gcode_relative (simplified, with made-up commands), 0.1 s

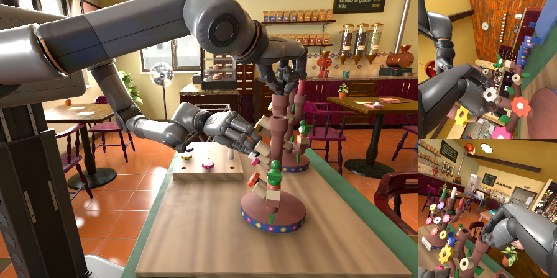R 755 99 318, 10 55 -83, 65 60 47, 0, tips 15 40 122, 24 51 125, 6 52 123, -13 42 61. L 698 92 176, 85 10 -51, -45 65 -61, 30, tips 16 -22 123, 26 -71 125, 6 -67 124, -14 -43 56. Base. Camera 825 -410 369, -41 86 -31, 91 42 -2

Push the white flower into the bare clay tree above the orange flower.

T1 G91 G1 X-7.4 Y-2.4 Z10.7 A-0.1 B-1.1 C0.0 S0.0
T1 M100 (thumb) 0.8 0.9 -0.1
T2 G91 G1 X-7.4 Y0.3 Z3.7 A0.2 B-0.2 C0.0 S15.4
T2 M100 (thumb) 1.7 0.0 0.1
M100 (base) -0.3 0.0 0.0
